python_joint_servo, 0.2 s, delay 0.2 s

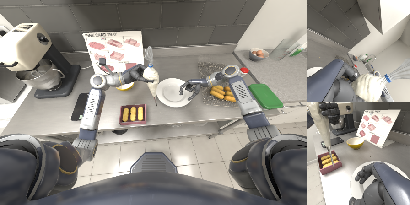R joints 58 54 -69 75 101 -86 -22, 462 -188 137, -46 45 -77, 71 71 0, 40, tips 15 19 125, 23 74 125, 6 74 125, -10 41 66, -21 39 60. L joints 40 28 -47 98 99 -65 29, 452 2 306, -37 -93 0, -93 37 0, 15, tips 14 -19 125, 24 -49 125, 7 -49 126, -10 -41 60, -21 -41 54. Torso joints 693. Base. Head 0 58. Camera 103 0 640, 53 0 -85, 0 -100 0
right.servo_j([1.016, 0.949, -1.200, 1.317, 1.760, -1.494, -0.385])
right.gripper.move(0.040)
right.move_thumb(0.015, 0.019, 0.125)
right.move_index(0.023, 0.074, 0.125)
right.move_middle(0.006, 0.074, 0.125)
right.move_ring(-0.010, 0.041, 0.066)
right.move_little(-0.021, 0.039, 0.060)
left.servo_j([0.702, 0.487, -0.816, 1.714, 1.728, -1.127, 0.507])
left.gripper.move(0.015)
left.move_thumb(0.014, -0.019, 0.125)
left.move_index(0.024, -0.049, 0.125)
left.move_middle(0.007, -0.049, 0.126)
left.move_ring(-0.010, -0.041, 0.060)
left.move_little(-0.021, -0.041, 0.054)
torso.move(0.693)
base.move(0.000, 0.000, 0.000)
head.move(0.000, 1.013)

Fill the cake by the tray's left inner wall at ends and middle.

right.move_thumb(0.015, 0.020, 0.124)
right.move_middle(0.006, 0.075, 0.125)
right.move_little(-0.021, 0.039, 0.059)
left.servo_j([0.702, 0.488, -0.816, 1.715, 1.727, -1.127, 0.509])
left.gripper.move(0.001)
left.move_thumb(0.016, -0.030, 0.124)
left.move_index(0.023, -0.045, 0.124)
left.move_middle(0.006, -0.044, 0.124)
left.move_little(-0.021, -0.040, 0.055)
base.move(-0.001, 0.002, 0.003)
